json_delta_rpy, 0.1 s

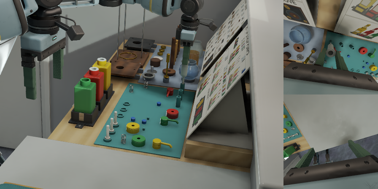R 443 -263 308, 0 0 -100, 0 -100 0, 110. L 620 475 139, 0 0 -100, 10 -99 0, 31. Base. Camera 887 -1062 717, -24 87 -43, 95 30 6

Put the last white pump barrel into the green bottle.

{"left": {"position": {"x": -0.6, "y": -0.7, "z": 18.6}, "grip": 0.19}}
